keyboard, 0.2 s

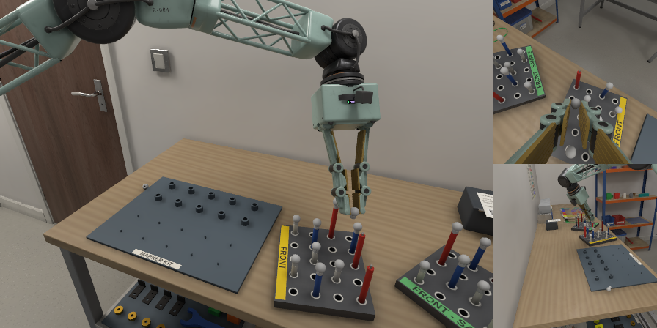R 220 377 518, 5 83 -56, -100 1 -9, 16. Base. Camera 547, 0 48 87, 100 -1 0

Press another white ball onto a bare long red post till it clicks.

> d13 f8 s10 k2 q1 j1 x16
